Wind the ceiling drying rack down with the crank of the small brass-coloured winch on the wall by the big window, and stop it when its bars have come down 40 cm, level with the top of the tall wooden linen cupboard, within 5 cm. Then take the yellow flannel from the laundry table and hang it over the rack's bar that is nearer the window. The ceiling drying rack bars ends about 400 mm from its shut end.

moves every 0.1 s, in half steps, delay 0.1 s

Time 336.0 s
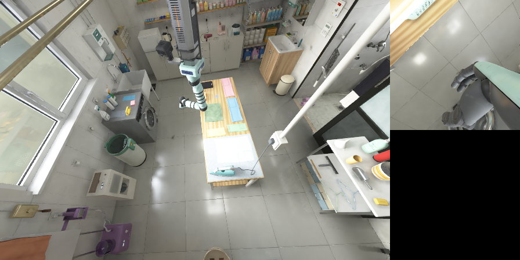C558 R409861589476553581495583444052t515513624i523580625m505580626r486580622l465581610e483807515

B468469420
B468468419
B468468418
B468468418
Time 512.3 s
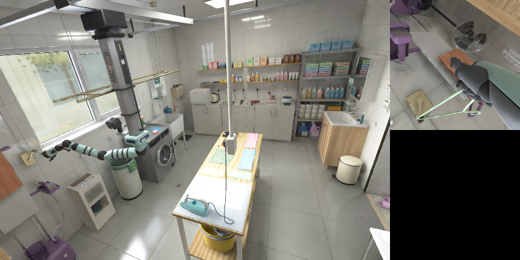C524 R124687624412512546462541417000t560597579i522552575m505553575r488551576l471549568e246711630

R493502542511500492500
R493506542510500490500
R492506540510500490500
R492506540512498491500
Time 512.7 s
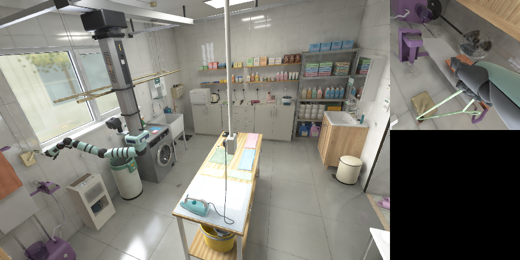C524 R126688628412516544468550419000t560597579i522552575m505553575r488551576l471549568e246707634

R492510540512498491500
R492510539511498492500
R490510539511498492500
R489512537511498494500
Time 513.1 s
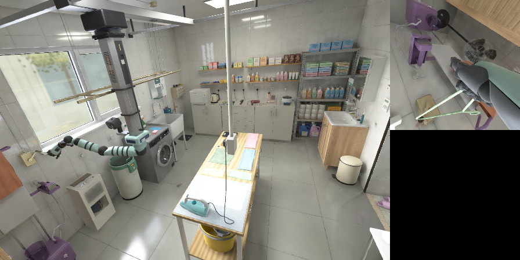C524 R128689633411519541477559423000t560597579i522552575m505553575r488551576l471549568e247702638

R490508529
hold
hold
hold
R487508525506500499500
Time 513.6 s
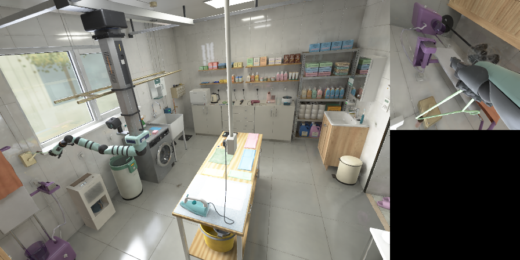C524 R128690634411519541478561424000t560597579i522552575m505553575r488551576l471549568e247701639

R490514533509498496500
R491518537509498496500
R490516533509496496500
R488516531509496496500
